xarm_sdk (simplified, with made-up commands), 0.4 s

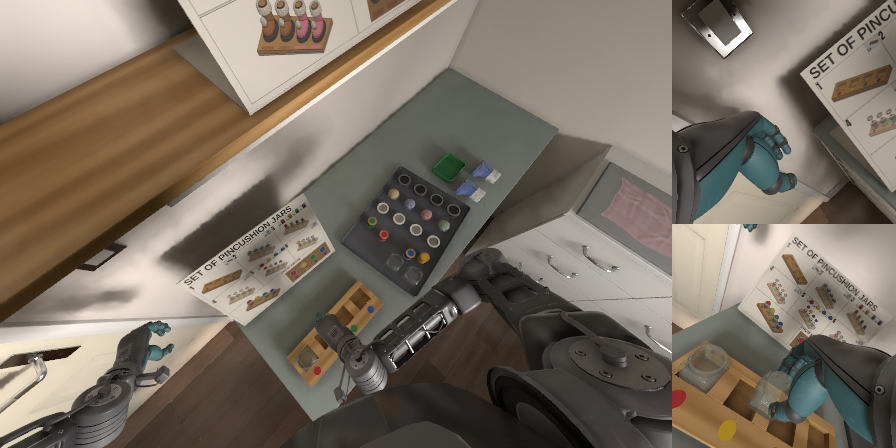R 168 18 111, 1 -1 -100, 89 46 0, 43, tips 16 18 124, 24 75 125, 6 75 125, -10 43 56. L 296 429 209, 0 2 -100, -96 -28 -1, 29, tips 15 -25 124, 24 -69 125, 6 -69 126, -10 -40 66. Base. Head -19 69. Camera 213 -18 871, 34 -12 -93, -33 -94 0
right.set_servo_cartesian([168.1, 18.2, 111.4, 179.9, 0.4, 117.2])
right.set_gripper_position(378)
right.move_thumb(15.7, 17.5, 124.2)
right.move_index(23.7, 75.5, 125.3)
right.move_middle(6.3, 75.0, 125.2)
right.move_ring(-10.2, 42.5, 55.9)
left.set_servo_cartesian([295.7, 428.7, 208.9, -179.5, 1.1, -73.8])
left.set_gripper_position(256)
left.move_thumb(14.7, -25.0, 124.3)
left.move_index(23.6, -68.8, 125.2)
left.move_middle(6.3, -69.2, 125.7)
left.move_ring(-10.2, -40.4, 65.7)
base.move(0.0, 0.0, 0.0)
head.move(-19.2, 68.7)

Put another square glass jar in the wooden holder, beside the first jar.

right.set_servo_cartesian([149.3, 40.4, 103.8, 179.8, 0.4, 116.4])
right.set_gripper_position(247)
right.move_thumb(17.9, 46.5, 116.3)
right.move_index(21.9, 60.7, 122.3)
right.move_middle(6.1, 60.3, 120.4)
right.move_ring(-10.2, 42.6, 55.8)
left.set_servo_cartesian([295.9, 428.5, 208.8, -179.5, 1.0, -73.8])
left.set_gripper_position(260)
left.move_thumb(14.6, -24.8, 124.4)
left.move_index(23.4, -69.2, 125.9)
left.move_middle(6.3, -69.4, 125.8)
left.move_ring(-10.2, -40.4, 65.8)
base.move(0.1, -0.1, 0.0)
head.move(-19.1, 68.7)
